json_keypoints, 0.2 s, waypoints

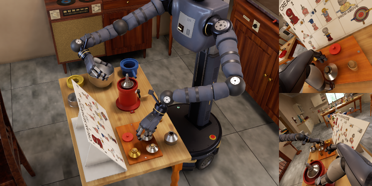R 610 -45 222, -66 56 -50, 65 76 0, 89, tips 15 -5 124, 23 99 125, 6 99 125, -10 40 66, -21 39 59. L 603 305 49, 0 0 -100, -100 -1 0, 70, tips 15 -4 124, 24 -89 126, 6 -90 125, -10 -40 66, -22 -39 59. Base. Camera 1229 1145 1228, -43 -62 -66, -82 57 0
{"right": {"points": [689.6, -112.5, 281.3, 575.0, -86.7, 221.7, 645.1, -3.7, 221.9], "thumb": [14.8, -4.8, 124.3], "index": [23.4, 98.7, 124.9], "middle": [6.3, 98.9, 124.9], "ring": [-9.7, 40.3, 66.0], "little": [-21.2, 38.9, 59.4]}, "left": {"points": [603.5, 304.6, 168.6, 557.9, 304.2, 48.8, 648.0, 304.9, 48.4], "thumb": [14.7, -4.1, 124.2], "index": [24.3, -88.8, 125.6], "middle": [6.4, -89.6, 124.9], "ring": [-9.7, -40.0, 66.0], "little": [-21.7, -39.2, 59.1]}, "base": [0.0, 0.0, 0.000]}

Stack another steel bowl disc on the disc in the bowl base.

{"right": {"points": [689.4, -112.7, 281.4, 574.9, -86.7, 221.8, 644.8, -4.0, 222.0], "thumb": [14.7, -4.4, 123.9], "index": [23.5, 99.1, 125.5], "middle": [6.4, 98.7, 124.9], "ring": [-9.7, 40.4, 66.2], "little": [-20.9, 38.9, 58.9]}, "left": {"points": [602.7, 304.2, 152.4, 557.3, 303.7, 32.5, 647.4, 304.3, 32.3], "thumb": [14.6, -4.2, 124.3], "index": [24.3, -88.9, 125.6], "middle": [6.4, -89.4, 124.9], "ring": [-9.7, -40.0, 65.9], "little": [-21.5, -39.2, 59.2]}, "base": [-0.2, 0.0, 0.000]}
